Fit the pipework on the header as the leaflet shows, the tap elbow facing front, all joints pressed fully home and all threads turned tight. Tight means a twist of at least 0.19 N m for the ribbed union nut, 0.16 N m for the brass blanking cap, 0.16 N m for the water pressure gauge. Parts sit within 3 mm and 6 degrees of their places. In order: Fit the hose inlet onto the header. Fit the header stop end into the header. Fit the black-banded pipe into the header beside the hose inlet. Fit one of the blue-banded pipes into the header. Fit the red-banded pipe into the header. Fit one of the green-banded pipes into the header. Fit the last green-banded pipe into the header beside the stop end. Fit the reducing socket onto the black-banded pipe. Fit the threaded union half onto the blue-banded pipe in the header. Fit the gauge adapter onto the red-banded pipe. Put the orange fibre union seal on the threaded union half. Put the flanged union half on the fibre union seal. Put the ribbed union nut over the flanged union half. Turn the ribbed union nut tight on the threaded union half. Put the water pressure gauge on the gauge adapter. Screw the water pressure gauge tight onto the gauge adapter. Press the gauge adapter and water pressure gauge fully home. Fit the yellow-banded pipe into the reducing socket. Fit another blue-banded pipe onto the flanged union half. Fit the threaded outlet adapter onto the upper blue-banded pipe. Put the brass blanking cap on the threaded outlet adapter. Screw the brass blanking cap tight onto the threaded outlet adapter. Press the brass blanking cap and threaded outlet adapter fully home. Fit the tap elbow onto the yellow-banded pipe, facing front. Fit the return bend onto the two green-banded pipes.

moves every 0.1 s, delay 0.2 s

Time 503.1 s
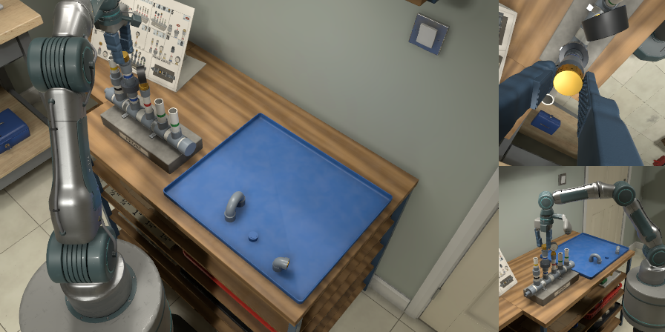C551 R411729530501600500464500407031e412655436

hold
R500505499500505500500
R499506499500511500500
R498506499500518500500
R497506500500524500500
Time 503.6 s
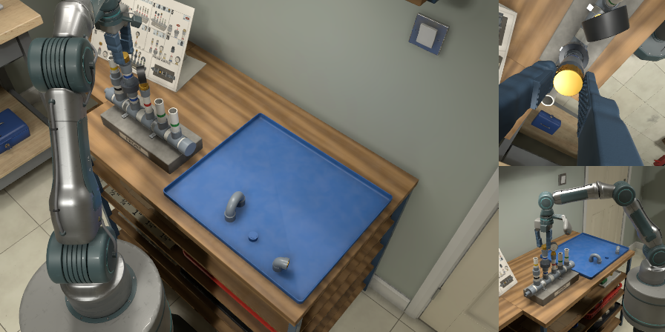C551 R411729530501600500460500408031e412655436

R496506501500531501500
R496506502499537501500
R496506503499543501500
R496506504500546501500
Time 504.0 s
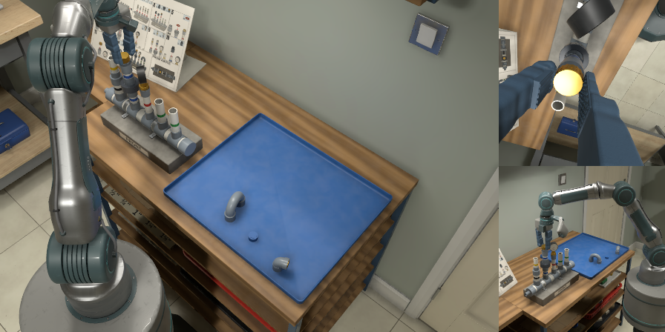C551 R410729530501600500430501428031e411655436

R497506505500548501500
R498506505500548501500
R500506505500548501500
R501506505500548501500
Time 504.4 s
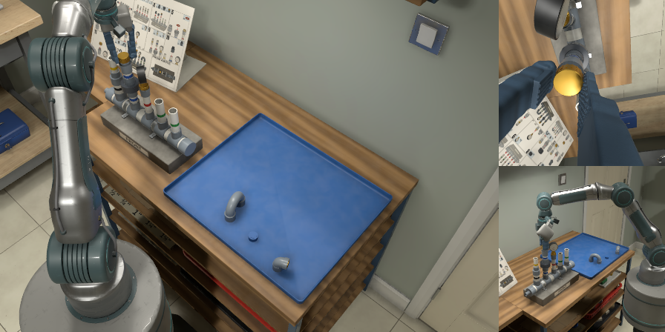C551 R409729533502600500401502484031e411657439

R502506505500549501500
R503506505500549501500
R504506504501548501500
R504506503501548501500
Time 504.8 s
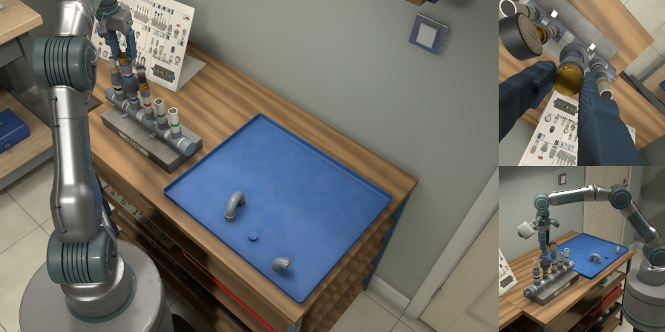C551 R410729535502600499413502548031e411659442

R505506502501549501500
R505506501501549501500
R506506500501548500500
R506506499501548500500
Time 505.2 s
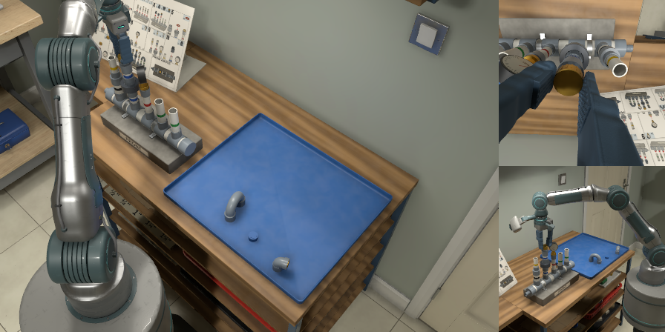C551 R412729537501600499461501592031e412660443

R506506498500549500500
R506506497500549500500
R506506496500549500500
R505506495500548500500
